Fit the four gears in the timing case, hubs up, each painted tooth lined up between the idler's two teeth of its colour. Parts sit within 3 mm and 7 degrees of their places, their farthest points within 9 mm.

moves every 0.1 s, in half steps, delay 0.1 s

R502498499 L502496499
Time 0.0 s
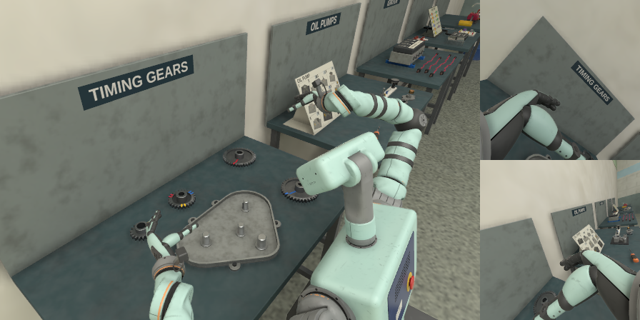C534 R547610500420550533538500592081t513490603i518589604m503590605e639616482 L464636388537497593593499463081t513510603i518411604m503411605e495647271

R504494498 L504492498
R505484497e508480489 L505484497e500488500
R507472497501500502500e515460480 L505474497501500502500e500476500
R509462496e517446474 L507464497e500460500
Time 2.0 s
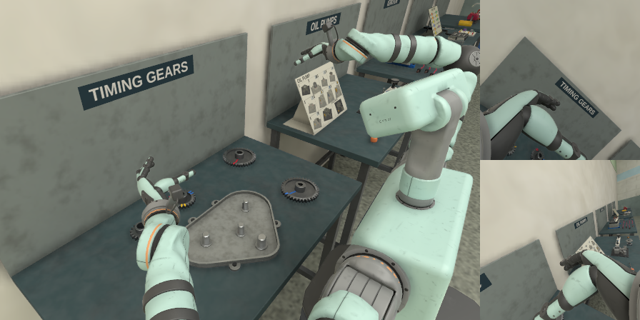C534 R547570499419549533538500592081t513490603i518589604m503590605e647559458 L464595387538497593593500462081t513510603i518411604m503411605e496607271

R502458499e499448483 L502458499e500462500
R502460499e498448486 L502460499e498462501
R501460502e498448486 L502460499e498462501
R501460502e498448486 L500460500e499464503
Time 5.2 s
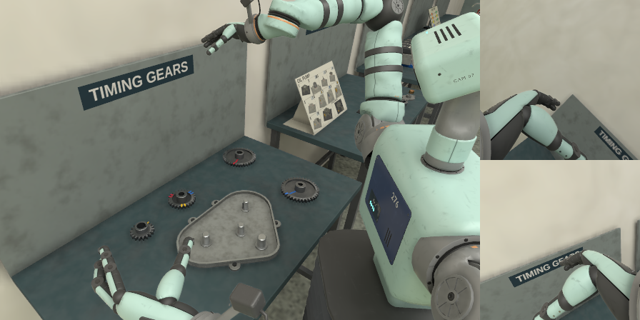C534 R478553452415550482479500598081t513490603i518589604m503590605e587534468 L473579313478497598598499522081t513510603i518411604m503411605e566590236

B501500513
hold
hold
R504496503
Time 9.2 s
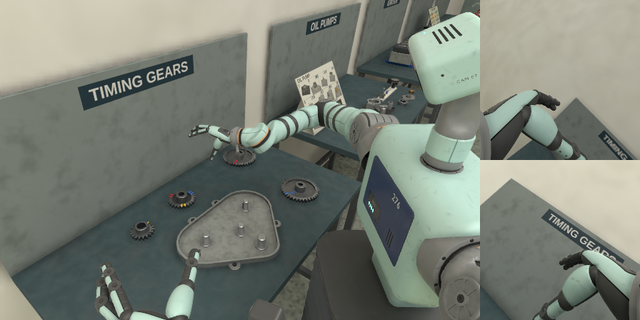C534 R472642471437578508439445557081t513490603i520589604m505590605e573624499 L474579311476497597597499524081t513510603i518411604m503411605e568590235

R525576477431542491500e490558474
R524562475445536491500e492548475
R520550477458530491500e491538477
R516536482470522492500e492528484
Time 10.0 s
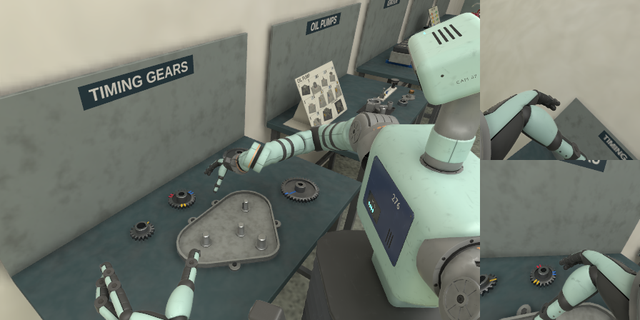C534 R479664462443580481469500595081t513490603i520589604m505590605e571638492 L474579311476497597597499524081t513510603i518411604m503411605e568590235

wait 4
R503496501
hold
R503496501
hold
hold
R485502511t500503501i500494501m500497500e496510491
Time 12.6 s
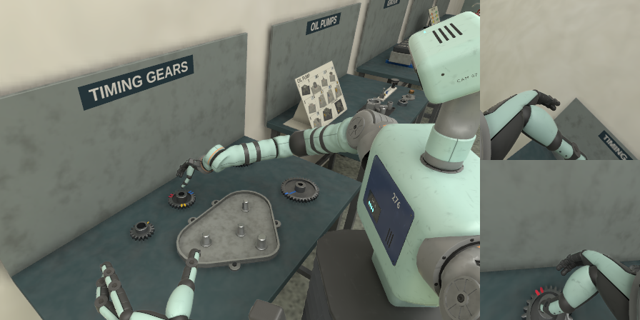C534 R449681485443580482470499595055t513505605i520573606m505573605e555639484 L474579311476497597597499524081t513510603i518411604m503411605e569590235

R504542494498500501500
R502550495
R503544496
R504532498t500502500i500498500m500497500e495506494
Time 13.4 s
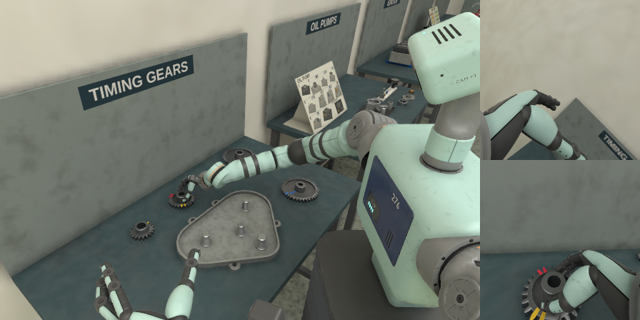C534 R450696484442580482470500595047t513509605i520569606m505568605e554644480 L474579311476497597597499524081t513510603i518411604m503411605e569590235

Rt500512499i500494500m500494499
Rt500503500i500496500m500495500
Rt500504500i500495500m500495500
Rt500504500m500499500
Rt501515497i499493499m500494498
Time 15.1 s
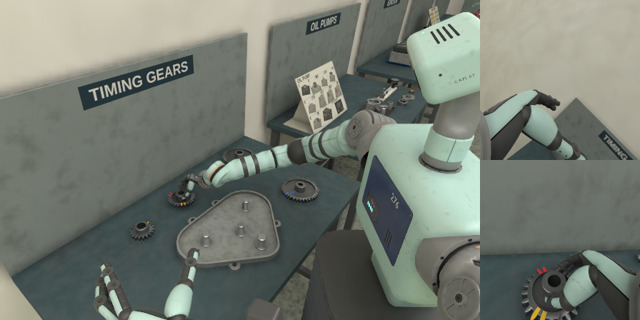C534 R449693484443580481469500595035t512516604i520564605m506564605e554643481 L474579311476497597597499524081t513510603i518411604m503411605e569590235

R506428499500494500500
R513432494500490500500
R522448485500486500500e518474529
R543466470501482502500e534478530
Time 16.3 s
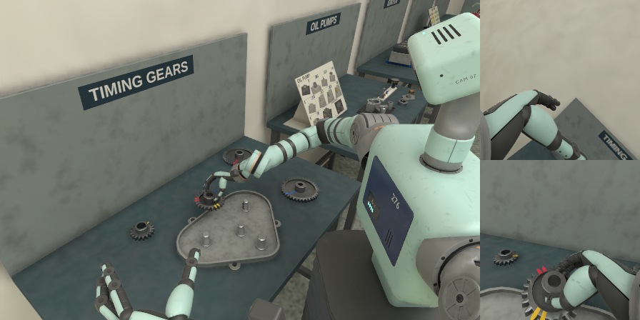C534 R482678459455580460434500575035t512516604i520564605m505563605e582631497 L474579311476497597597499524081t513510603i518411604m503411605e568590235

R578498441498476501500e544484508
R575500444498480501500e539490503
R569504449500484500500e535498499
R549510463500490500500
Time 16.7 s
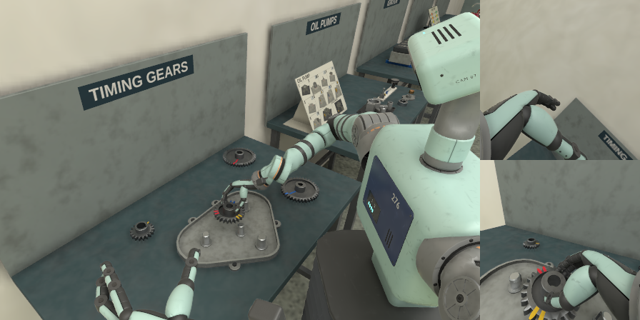C534 R499679446462580454422499563035t513516605i520564605m505563605e591630498 L474579311476497597597499524081t513510603i518411604m503411605e568590235

R528512480
R514508491
R507500497
hold
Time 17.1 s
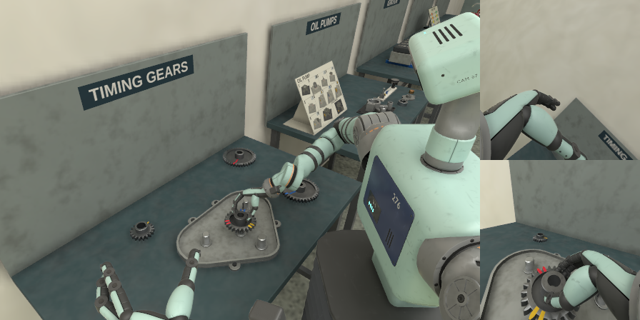C534 R504682442463580453420499561035t513516605i520564605m505563605e594632496 L474579311476497597597499524081t513510603i518411604m503411605e568590235

hold
hold
R502498499503498496500
R503502501508496494500
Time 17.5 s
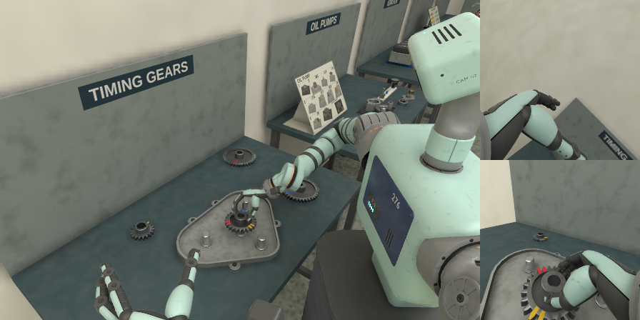C534 R504682442464580453420500560035t513516605i520564605m505563605e593632496 L474579311476497597597499524081t513510603i518411604m503411605e568590235

R503506501
R502510499
R502512499
R504512500
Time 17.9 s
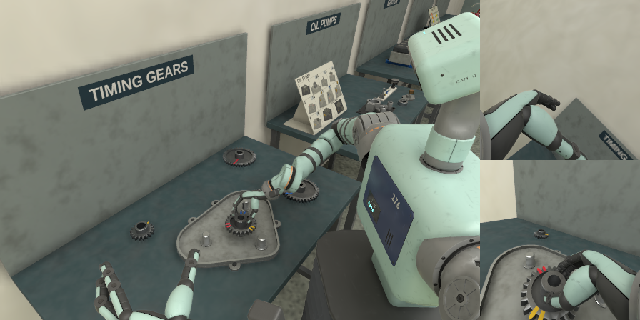C534 R504685442467583455419500559035t513516605i520564605m505563605e592634496 L474579311476497597597499524081t513510603i518411604m503411605e568590235

R504512500
R503512501t502528491m500488496
R502512499
R502512499
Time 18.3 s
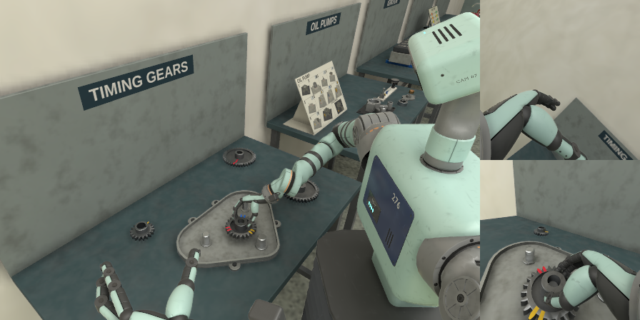C534 R504689442466583455419499559035t513516604i520564605m504563605e593636494 L474579311476497597597499524081t513510603i518411604m503411605e568590235

R503514501
R503512501
R503504501
hold
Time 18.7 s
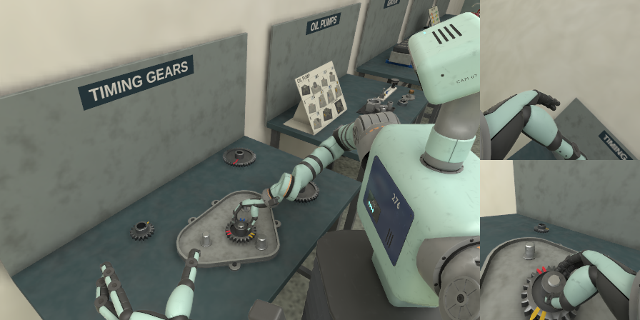C534 R504693442466583455419499559035t512516604i520564605m504563605e594638493 L474579311476497597597499524081t513510603i518411604m503411605e568590235

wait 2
R502500499t501514497i499492499m500493498
R502498499t499500500i500500501m500499500
Rt500499500i500501500m500501500
R502496499t500499500i500501500m500501500
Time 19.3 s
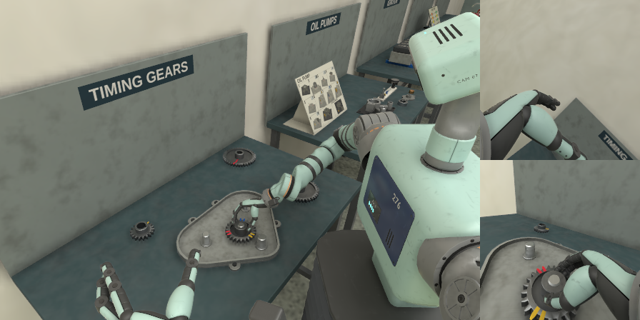C534 R504693442466583455419499559038t512514605i520566606m505565605e594638493 L474579311476497597597499524081t513510603i518411604m503411605e568590235

Rt500498500i500502499m500502500
R500492500t500498500i500502500m500502500
R500476500t500491500i500508500m500509500e490482511
R503460501t500491500m500509500
R504452505i500504500m501505500
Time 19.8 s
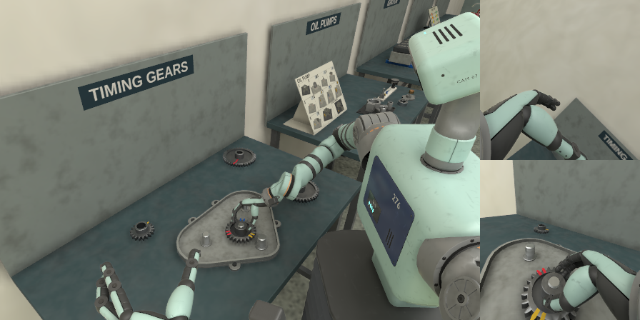C534 R504689442466583455419499559049t512509605i520572606m505571605e593635495 L474579311476497597597499524081t513510603i518411604m503411605e568590235

R511452508
R528464526500504500500t501499500
R548480546499508498500
R565490562500514500500
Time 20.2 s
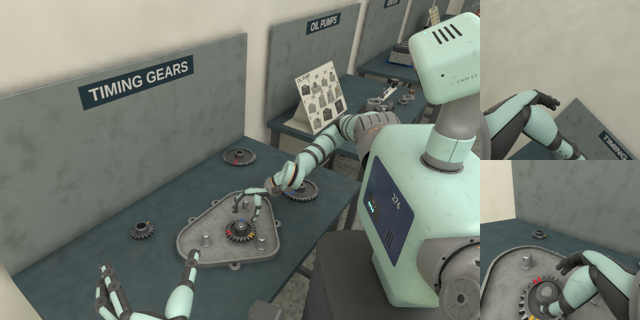C534 R509681446466583456421500561057t513504605i520574606m505573605e598624499 L474579311476497597597499524081t513510603i518411604m503411605e568590235

R574496571500520500500e575436504
R577500574500522500500e582440494
R577502574500522500500t500501500e585448484
R576502575500524500500
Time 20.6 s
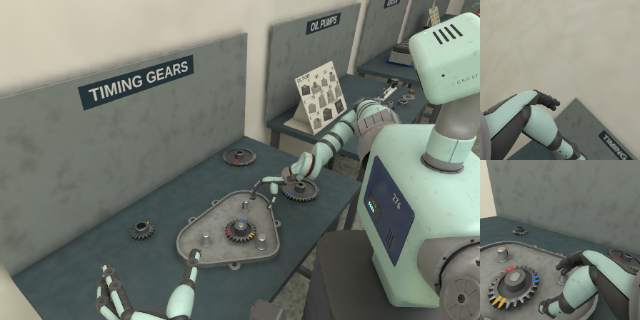C534 R525680462460583460430501572057t513504605i520574606m505573605e616610498 L474579311476497597597499524081t513510603i518411604m503411605e568590235

R576502575500524500500e596474459
R576500577503524501500e603482446
R579500578503524501500e606496430
R577502574502524499500e618542390
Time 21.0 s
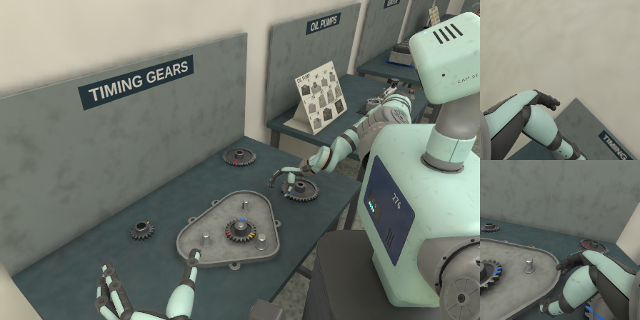C534 R541681479454583468444500583056t513505605i520574606m505573605e638606487 L474579311476497597597499524081t513510603i518411604m503411605e568590235

R574502571500522500500e608574364
R570502568500518500500e574568376
R566506564502516499500e541546410
R547512547502510499500e518526449
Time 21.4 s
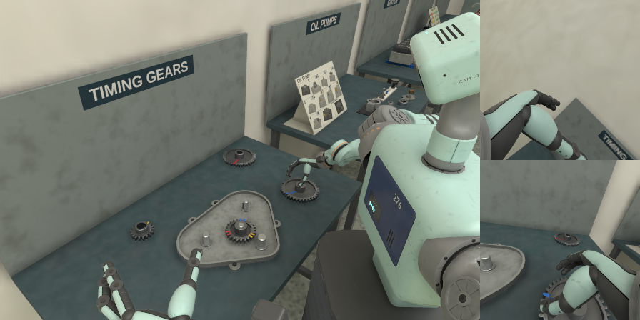C534 R558682495449583476457501590056t513505605i520574606m505573605e655618462 L475579311476497597597500524081t513510603i518411604m503411605e568590235

R525516530500504500500e508512479
R512512516e498506496
R503506507e500502500
Re500502500
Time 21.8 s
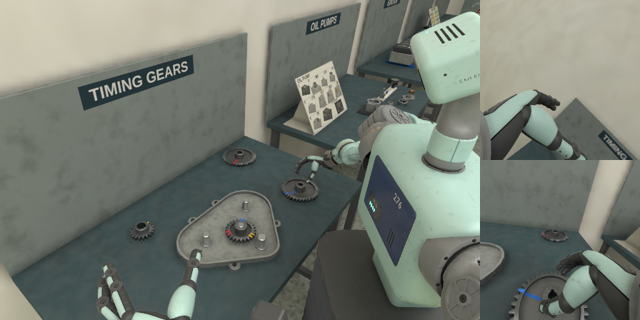C534 R563685501448582477461501592056t513505605i520574606m505573605e656620460 L475579311476497597597499524081t513510603i518411604m503411605e568590235

R499498498
hold
hold
hold
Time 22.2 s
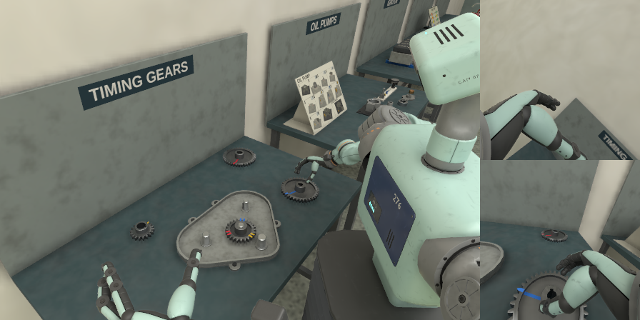C534 R563685501448583477461500592056t513505605i520574606m505573605e656620459 L475579311476497597597499524081t513510603i518411604m503411605e568590235

hold
hold
R498500501
hold
R498498501
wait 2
R500518500
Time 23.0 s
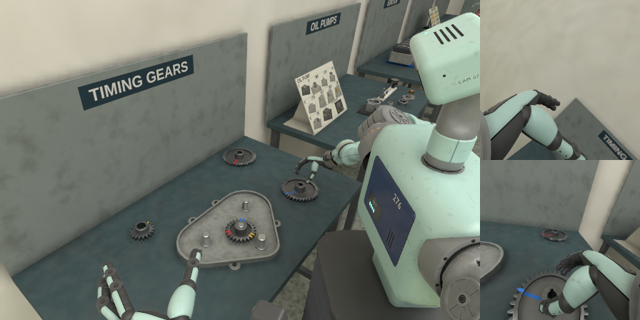C534 R563685501448583477461500592056t513505605i520574606m505573605e656620460 L475579311476497597597499524081t513510603i518411604m503411605e568590235

R500538500502500499500
R500542500
R500540500t500502500i500499500m500497500
R500534500500502500500t500505500i500497500m500495500
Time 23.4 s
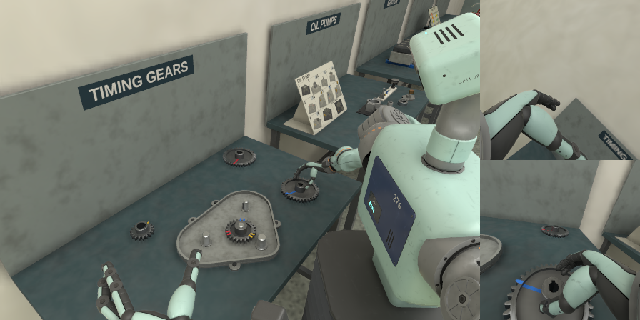C534 R563694501449583478460500592055t513505605i520574606m505573605e653626458 L475579311476497597597499524081t513510603i518411604m503411605e568590235

R500524500m500495500
R500512500t500504500i500497500
Ri500496500
Rt500504500i499499500m499498500
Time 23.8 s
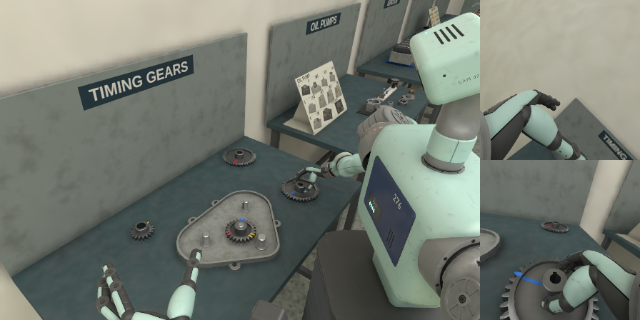C534 R563697501448583479461499592047t513510605i520570606m506569605e653629457 L475579311476497597597499524081t513510603i518411604m503411605e568590235

Rt500514498i499495499m499492499
Rt501525494i499489498m499486497
Rt503535488i499483497m499481495
Rt503534488
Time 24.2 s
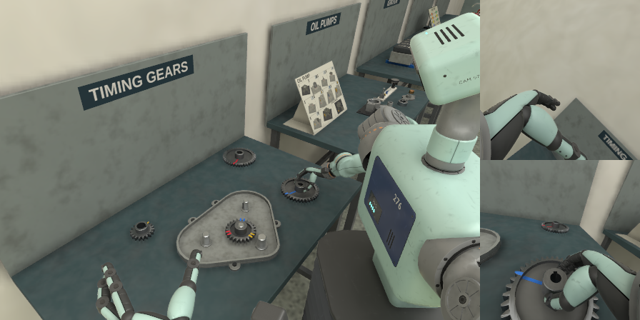C534 R564698501448583479461499592035t513516604i520564605m506563604e653629457 L475579311476497597597499524081t513510603i518411604m503411605e568590235

Rt504536486i499483496m499481494
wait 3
R496498502
R496494502
R496492502
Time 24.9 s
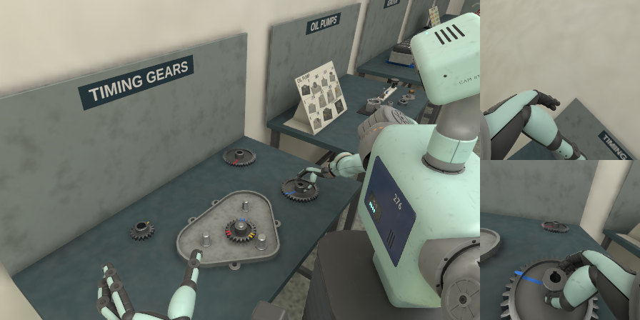C534 R564697501449583479461500592034t512517604i520563605m505563604e653629457 L475579311476497597597499524081t513510603i518411604m503411605e568590235

R496488502
R498476501
R500460500500498500500
R500440500500492500500
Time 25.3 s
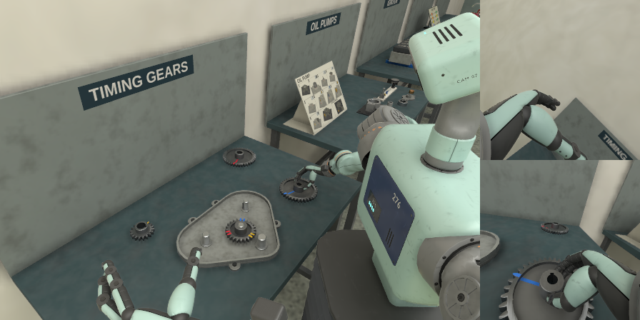C534 R563693501449583478461500592012t510530601i520558604m505552602e654626458 L475579311476497597597499524081t513510603i518411604m503411605e568590235

R496428497500486500500t506523490i498485496m500489497e511454515
R481440489500480500500t502508497i499491498m500493499e502476510
R465458483500476500500t498481510i501506503m501508506e492488521
R472478489500484500500t498486509i501503503m500504505e492494520
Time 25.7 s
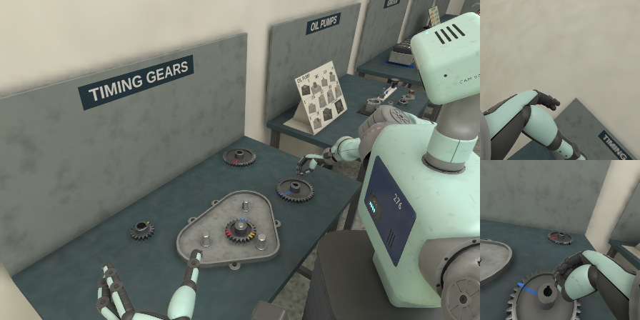C534 R560680499453583471448500585000t515544597i519550603m505545601e655619462 L475579311476497597597499524081t513510603i518411604m503411605e568590235

Rt498489507i501501502m500502504
Rt499499502i500497500m500497501
R500498500t500504500i500495500m500496500
Rt500501500i500498500m500499500
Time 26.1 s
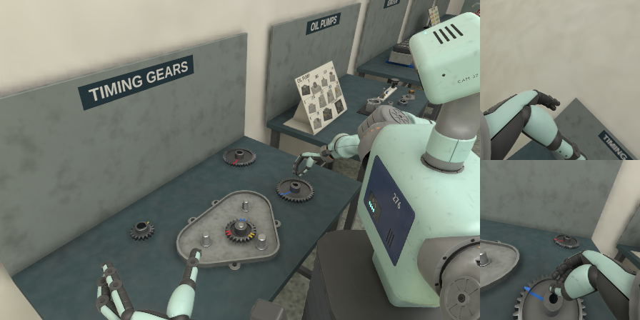C534 R558680498453583470446500584002t513534604i520551605m505547605e654618463 L475579311476497597597499524081t513510603i518411604m503411605e568590235

R500502500500506500500t500490500i500505500m500509500
R499506503500512500500t500483500i500511500m500515500
R500510504500520500500t500480500i500516500m500518500
R502514504500528500500t500480500i500517500m500518500
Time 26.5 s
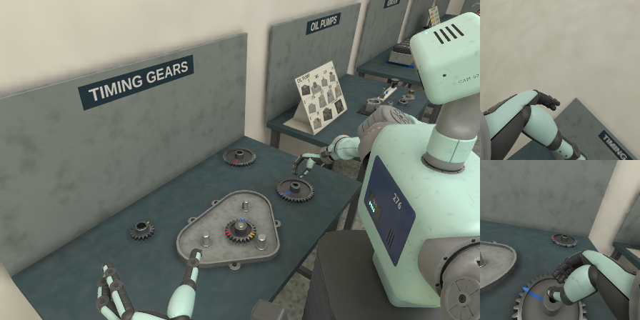C534 R558682499451583475454500589027t513520604i520560605m505560605e654626457 L475579311476497597597499524081t513510603i518411604m503411605e568590235

R502514504500528500500t500485500i500514500m500514500
R502510504500520500500i500508500
R499506503500512500500
R499502503
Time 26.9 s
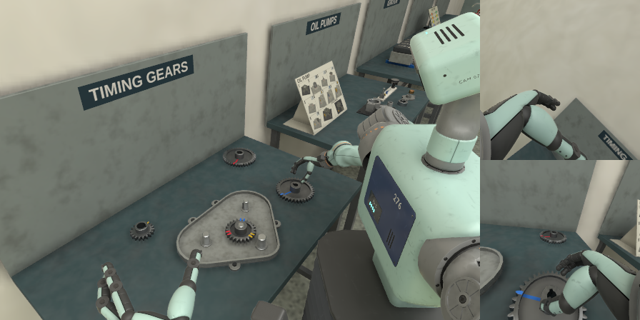C534 R559684500447583483469500595055t513506604i520573605m505573605e652637447 L475579311476497597597499524081t513510603i518411604m503411605e568590235

R499500503
hold
hold
hold
R500518500
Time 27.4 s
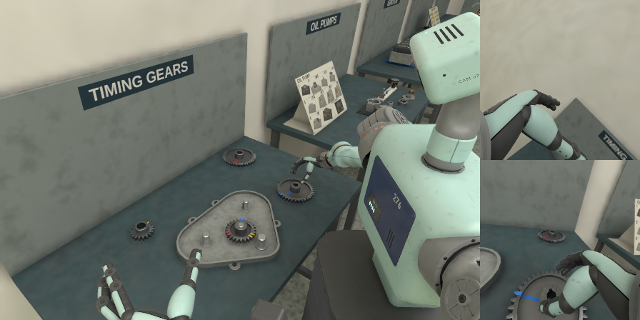C534 R559685500447583483469500595056t513505604i520573605m505574605e651638447 L475579311476497597597499524081t513510603i518411604m503411605e568590235

R500538500
R498544501
R498544501t500504500i500498500m500497500
R501536502t500506500i500495500m500495500
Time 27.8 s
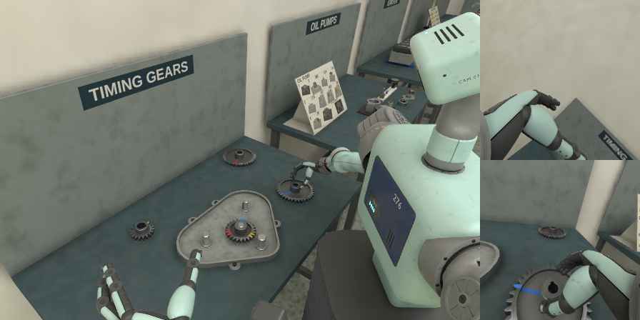C534 R559693500447583483469500595056t513505604i520573605m505574605e649642446 L475579311476497597597499524081t513510603i518411604m503411605e568590235

R501524502m500495500
R500510500i500499500m500499500
Rt501515498i499493499m500493499
Rt502526494i499488498m499487497
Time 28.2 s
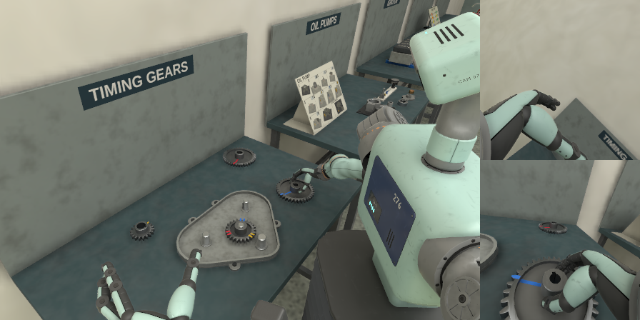C534 R559697500447583483469499595046t513511604i520569605m506570605e648643445 L475579311476497597597499524081t513510603i518411604m503411605e568590235

R498500501t502525494i499487498m499487497
Rt503532488i499484497m499486496
Rt503532488
Rt503535486i498481496m500483495
Rt503535486
hold
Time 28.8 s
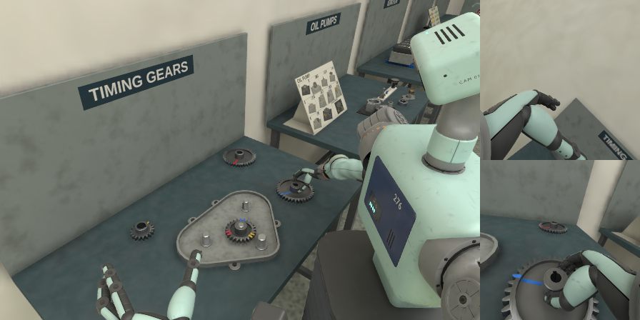C534 R559697500447583483469500595034t513517604i519564605m505563604e648643445 L475579311476497597597499524081t513510603i518411604m503411605e568590235

hold
R499498503
R499496503
R499494503
R499488503
R499476503
R500462500
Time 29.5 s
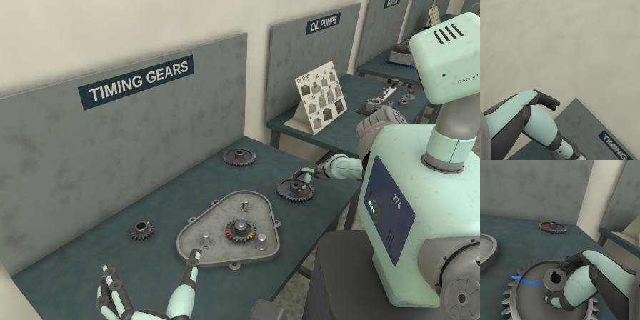C534 R559696500447583483469500595034t511517604i519564605m505564605e649642445 L474579311476497597597499524081t513510603i518411604m503411605e568590235

R500440500500492500500
R499416498500484500500
R488424493501480502500
R470446483501476502500
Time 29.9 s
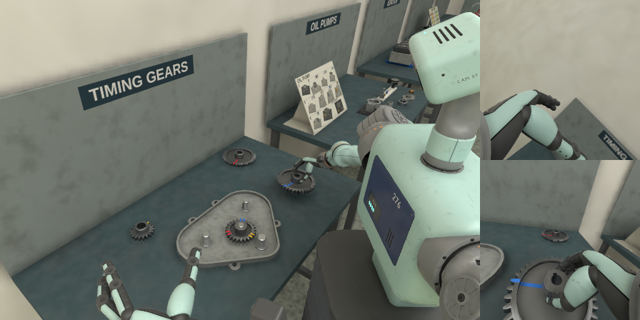C534 R557682499449583478460500592034t510517604i519563605m505564605e653631454 L475579311476497597597499524081t513510603i518411604m503411605e568590235

R449468471500470500500t508535485
R431486462498466501500
R422492457499464503500
R419494456501464502500
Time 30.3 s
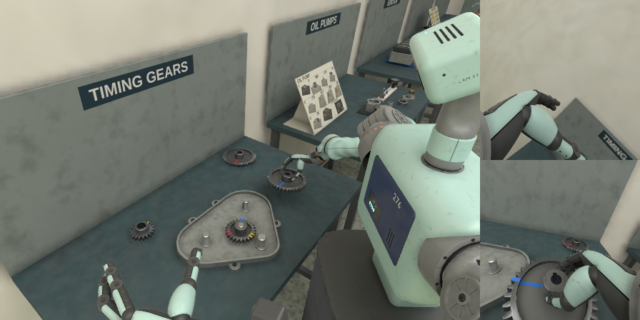C534 R543679491456583465438500579034t512518604i519564605m505564605e647628468 L474579311476497597597499524081t513510603i518411604m503411605e568590235

R421494456500464500500
R422494457500464500500
R422494457501464502500
R424494457501466502500
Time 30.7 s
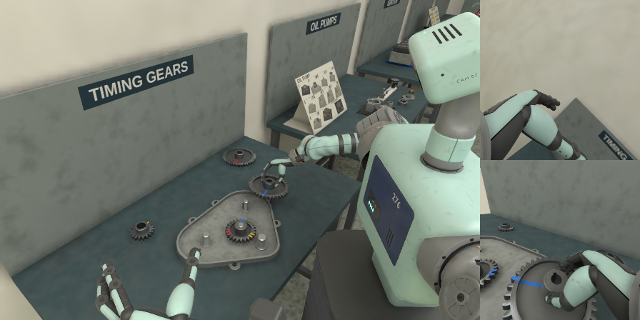C534 R526680481467583455419500558034t512518604i519564605m505564605e631629484 L474579311476497597597499524081t513510603i518411604m503411605e568590235

R424494457500468500500e414508548
R427496459500472500500e415514536
R446502470501484502500e439516520
R469508482501494502500e465518506
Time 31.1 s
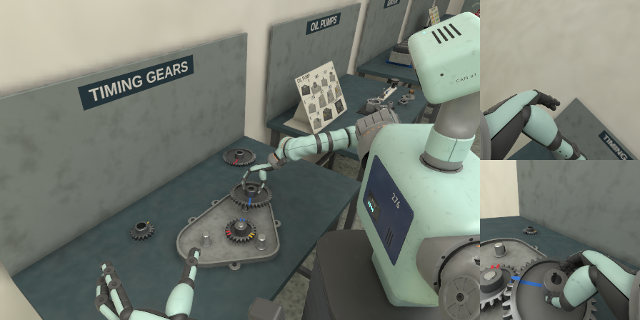C534 R511682473477583449409500541034t512518604i519564605m505564605e614632491 L474579311476497597597499524081t513510603i518411604m503411605e568590235

R489504490e484512499
R500496496
R502492499
hold
